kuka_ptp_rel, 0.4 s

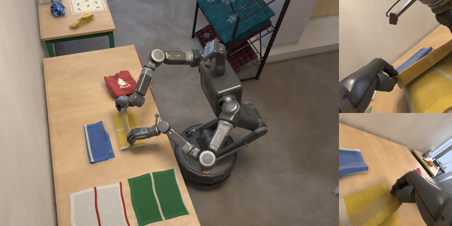R joints 114 5 -117 68 72 -90 117, 652 -100 844, 8 -10 -99, 58 -81 13, 0, tips 14 62 114, 22 46 122, 4 49 122, -13 49 122, -28 51 109. L joints 76 45 -72 109 12 -58 69, 641 144 856, 53 -8 -85, -84 13 -53, 0, tips 13 -51 120, 22 -55 126, 5 -57 127, -13 -49 122, -28 -51 109. Torso joints 172. Base. Camera 812 1135 2383, -23 -58 -78, -95 30 6

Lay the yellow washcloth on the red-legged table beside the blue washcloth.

R: PTP_REL {A1 -0.98, A2 1.13, A3 0.45, A4 3.49, A5 0.79, A6 -1.56, A7 4.52}
L: PTP_REL {A1 -5.54, A2 2.26, A3 -0.95, A4 5.15, A5 -11.13, A6 -0.95, A7 6.64}
